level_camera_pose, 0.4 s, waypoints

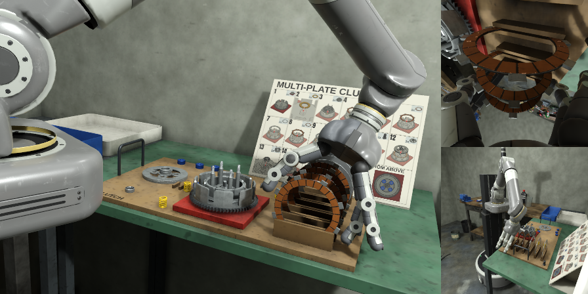R 183 277 673, -47 86 -19, 84 38 -39, 143, tips 0 -84 175, 30 124 157, 0 82 178, -30 123 159. Camera 360, 2 25 97, 100 -7 0
R546569418453586481584538461143t500500500i500500500m500500500r500500500

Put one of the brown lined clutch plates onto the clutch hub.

R546569418453586481584538461130t500506500i500499501m500493500r500502498
